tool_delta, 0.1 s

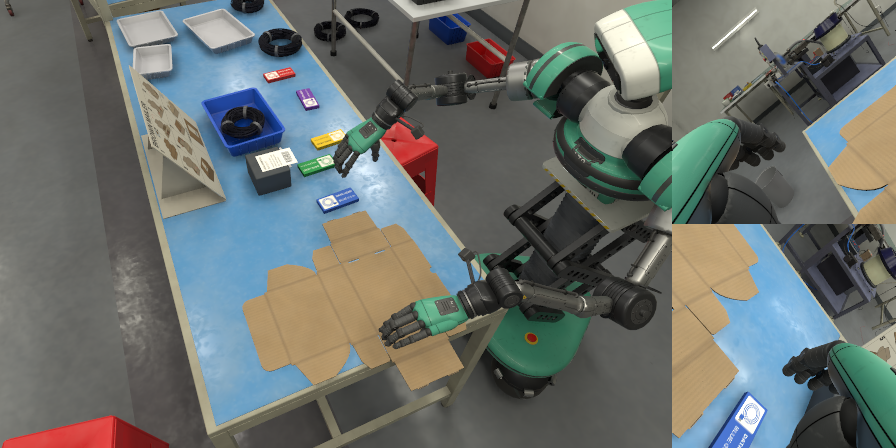R 77 861 950, -9 99 14, -84 0 -55, 94, tips 15 -8 124, 21 101 125, 4 101 125, -12 102 122, -28 101 104. L 160 891 464, -46 88 -11, 85 47 23, 93, tips 15 7 124, 21 -101 125, 4 -101 125, -12 -102 122, -28 -101 104. Base. Camera 1794, 1 76 65, 100 -1 0

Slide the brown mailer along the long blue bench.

R530547514483507504501t499500500i500501500m500500500r500500500l500500500 L498501507498500500499t500500500i500499500m500500500r500500500l500500500 B500500500
